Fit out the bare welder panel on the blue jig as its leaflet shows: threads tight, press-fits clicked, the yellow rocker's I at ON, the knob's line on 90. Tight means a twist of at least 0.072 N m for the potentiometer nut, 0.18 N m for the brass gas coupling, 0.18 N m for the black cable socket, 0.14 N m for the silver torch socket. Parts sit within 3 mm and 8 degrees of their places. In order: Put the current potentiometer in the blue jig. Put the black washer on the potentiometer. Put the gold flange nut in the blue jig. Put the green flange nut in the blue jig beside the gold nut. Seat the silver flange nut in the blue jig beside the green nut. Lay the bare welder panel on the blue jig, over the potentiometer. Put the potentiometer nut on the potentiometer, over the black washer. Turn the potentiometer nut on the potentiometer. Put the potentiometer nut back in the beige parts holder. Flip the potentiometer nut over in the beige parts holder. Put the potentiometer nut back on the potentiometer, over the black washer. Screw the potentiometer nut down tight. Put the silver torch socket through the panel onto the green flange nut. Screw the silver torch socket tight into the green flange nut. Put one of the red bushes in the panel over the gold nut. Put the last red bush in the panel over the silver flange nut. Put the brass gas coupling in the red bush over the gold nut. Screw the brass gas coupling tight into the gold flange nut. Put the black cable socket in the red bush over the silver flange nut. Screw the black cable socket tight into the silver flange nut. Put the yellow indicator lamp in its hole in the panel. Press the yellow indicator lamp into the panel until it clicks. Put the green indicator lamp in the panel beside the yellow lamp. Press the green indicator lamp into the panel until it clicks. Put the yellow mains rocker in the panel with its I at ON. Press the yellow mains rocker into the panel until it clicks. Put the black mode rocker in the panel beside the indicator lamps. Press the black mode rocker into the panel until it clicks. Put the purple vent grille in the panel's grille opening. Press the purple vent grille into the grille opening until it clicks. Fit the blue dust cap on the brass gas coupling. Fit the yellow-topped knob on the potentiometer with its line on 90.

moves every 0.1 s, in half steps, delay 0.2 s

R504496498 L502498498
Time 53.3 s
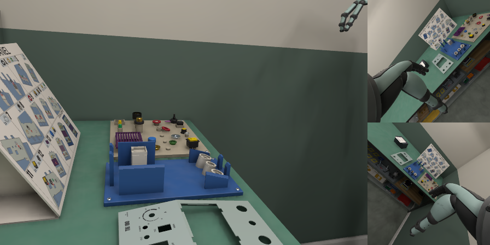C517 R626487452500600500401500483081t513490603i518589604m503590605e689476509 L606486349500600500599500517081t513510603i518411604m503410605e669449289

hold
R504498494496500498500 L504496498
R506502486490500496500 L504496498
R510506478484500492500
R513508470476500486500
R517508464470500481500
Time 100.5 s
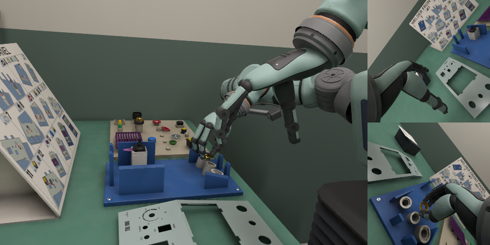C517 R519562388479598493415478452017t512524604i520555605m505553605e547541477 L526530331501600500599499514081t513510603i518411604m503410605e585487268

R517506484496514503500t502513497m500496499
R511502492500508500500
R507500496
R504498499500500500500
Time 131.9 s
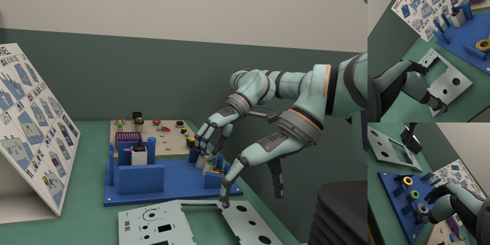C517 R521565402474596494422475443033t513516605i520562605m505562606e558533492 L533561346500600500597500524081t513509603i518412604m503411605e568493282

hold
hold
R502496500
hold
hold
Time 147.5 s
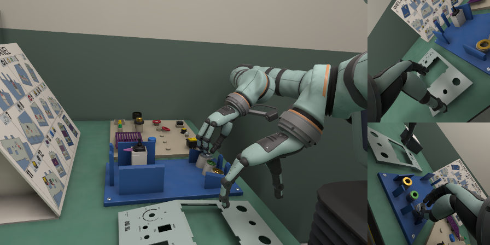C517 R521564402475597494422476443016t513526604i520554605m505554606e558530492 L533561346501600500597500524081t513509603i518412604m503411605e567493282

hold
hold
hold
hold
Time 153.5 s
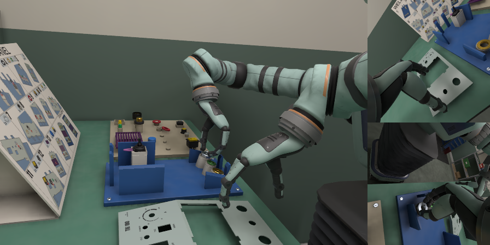C517 R520565402474597494570514430016t513525605i520554605m506553605e548527481 L533561346500600500597500524081t513509603i518412604m503411605e568493282

hold
hold
Ri500500501
R502498500498506500500m499501501
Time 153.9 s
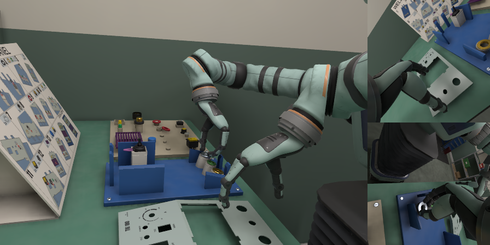C517 R520565402475597494570514430017t513525605i520554605m506554605e548528481 L533561346501600500597500524081t513509603i518412604m503411605e568493282

R502498500491530498500
R502498500487552497500
R502498502483560497500
R502496500483562497500m501500500
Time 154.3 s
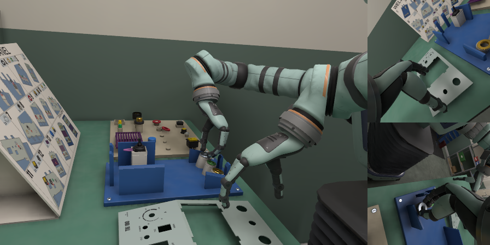C517 R520565402475597494558510419017t513525605i520554606m505554605e550528483 L533561346501600500597500524081t513509603i518412604m503411605e568493282

R502496500483562495500
R504498499483562495500
R504498499483562497500
R502496500483562497500
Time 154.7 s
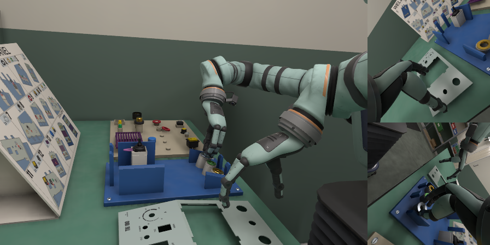C517 R520565402475597494514498401017t513525605i520554606m506554606e557527491 L533561346500600500597500524081t513509603i518412604m503411605e568493282

R502496500483562497500
R504496497483562497500
R502498500483562495500
R502498500483564495500
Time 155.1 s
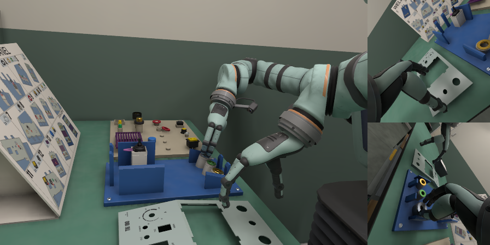C517 R520565402475597494467486407017t513525605i520554606m506554606e562524495 L533561346500600500597500524081t513509603i518412604m503411605e568493282

R502496498483564497500
R502494498484556499500
R502494498490534500500
hold
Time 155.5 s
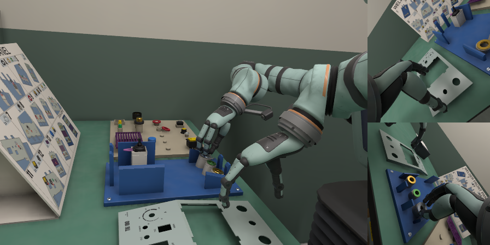C517 R520565402475597494431478431017t513525605i520554606m506554606e561527494 L533561346501600500597500524081t513509603i518412604m503411605e567493282

R502498500
hold
hold
R504492499t500498500i500501500m500501500
R504488499t500493500i500507500m500507500
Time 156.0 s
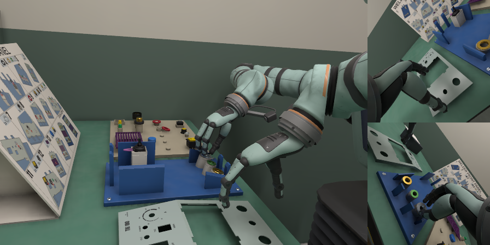C517 R520565402474596493422475443017t513525605i520554606m506554606e559529493 L533561346500600500597500524081t513509603i518412604m503411605e568493282

R504486499
R506486499
R506488501
hold
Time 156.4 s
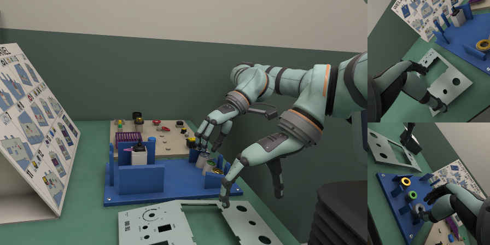C517 R520563402474596493422475442027t513520605i520559606m506559606e559528493 L533561346500600500597500524081t513509603i518412604m503411605e568493282

R502496500
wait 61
Rt499497500i499503500m499497498
Rt500489501i498512501m499486490
Rt500480500i496522500m499479476
Rt500476499i495524498m500479463
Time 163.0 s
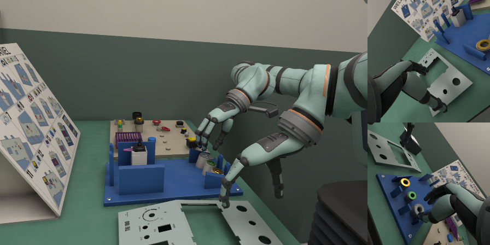C517 R521562402474596493422475442031t513517605i520562606m506561605e559527493 L533561346500600500597500524081t513509603i518412604m503411605e568493282

Rt500481498i495516497m501489468
hold
Ri498503499m500499493
Rm500500498
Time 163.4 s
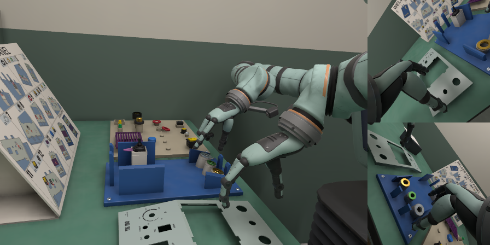C517 R521562402474596493422475442055t513494605i515586605m505537570e559527493 L533561346500600500597500524081t513509603i518412604m503411605e568493282

Rm500500499
R502496500t500504501i500499500 L502498500
R498496519502500498500t500509500i499494502 L502514500
R489500545503496493500t500512496i499489497 L502536500
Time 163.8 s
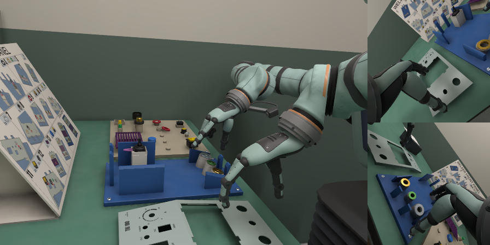C517 R521562402474596493422475442060t513490603i513589604m505537563e559527493 L533561346500600500597500524081t513509603i518412604m503411605e568493282

R481504569504494489500t500513489i500488491 L502544500
R477504586505494487500t500511487i500490488 L502540500
R474502595505492487500t500510490i500491489 L502532500
R474502595503492487500t501511495i501490494 L502522500
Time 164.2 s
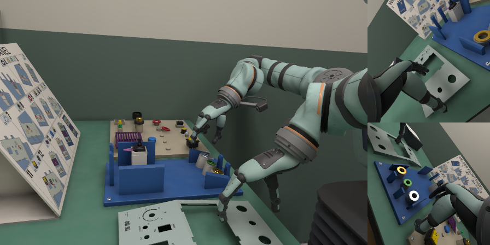C517 R518563414481598495422482440038t513505598i513574600m505537563e567522499 L532569346501600500597499524081t513509603i518412604m503411605e565497282

R474502595503492487500t501511498i501489497 L502514500
R472502595505492487500t500506499i501491499 L502510498
R475504587505492487500 L502504498
R480502573506494489500i501497500
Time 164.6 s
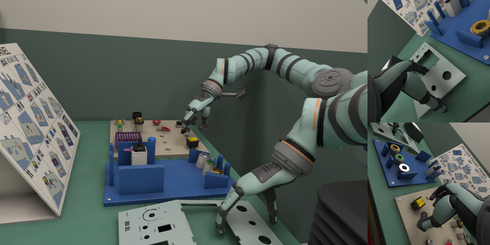C517 R512565435491600497425491435020t514517591i514562592m505537563e582512505 L532574346501600500597500524081t513509603i518412604m503411605e563501283

R486500554504496491500t500499500i500498500
R495498534503496495500t501501500i500499500
R498498519502498498500t501500500i500498500
R500498508i500499500
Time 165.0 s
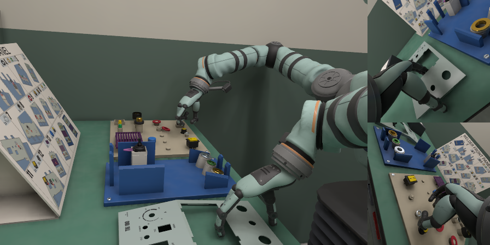C517 R507566450499600499427499431017t513518590i514558592m505537563e585509506 L532574346501600500597500524081t513509603i518412604m503411605e563502283

R501498504502500500500t500501500
Ri500501500
Rt500502500
hold
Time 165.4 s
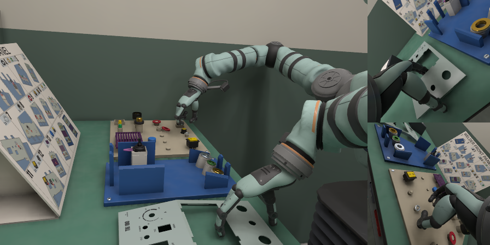C517 R507566453500600500428500431015t514519590i514557592m505537563e585509506 L532574346500600500597500524081t513509603i518412604m503411605e563502283

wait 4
Lt500494501i500504501m500502500
Lt500488501i500511501m500508500
Lt500485501i500515501m500512500
Lt500487500i500513500m500512500
Lt500501500i500499500m500512500
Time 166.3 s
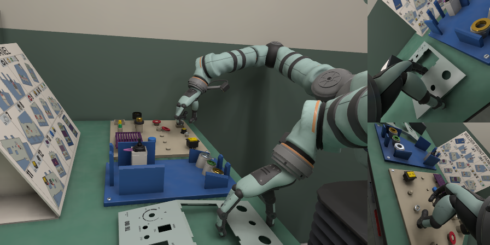C517 R507566452500600500428500431014t514520590i514558592m505537563e585509506 L532574346500600500597500524072t513502604i518419605m503416605e563502283

Lm500512500
Lm500512500
Lt500484500i500510500m500500499
Lt501468498i499519500m500501499
